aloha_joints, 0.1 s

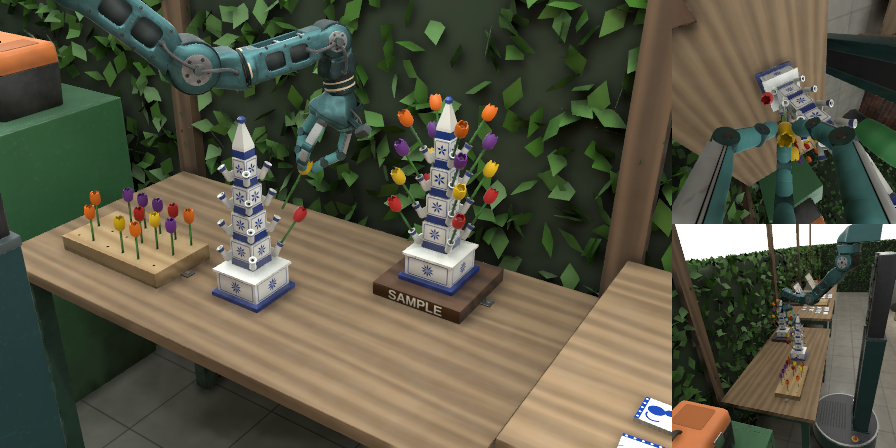R joints 27 39 61 -5 -90 -162, 494 -195 279, -35 33 -88, -61 63 48, 19, tips 0 -17 152, 17 10 152, -15 8 152. Torso joints 834. Base. Camera -561 -1070 836, 71 54 -45, 60 -80 -1
[0.464, 0.677, 1.071, -0.083, -1.565, -2.827, 0.13, 0.000, -0.017, 0.152, 0.017, 0.010, 0.152, -0.015, 0.008, 0.152, 0.834, 0.000, 0.000, 0.000]

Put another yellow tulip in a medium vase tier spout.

[0.450, 0.660, 1.052, -0.100, -1.541, -2.822, 0.03, 0.000, -0.009, 0.148, 0.007, 0.004, 0.147, -0.004, 0.003, 0.146, 0.834, 0.000, 0.000, 0.000]
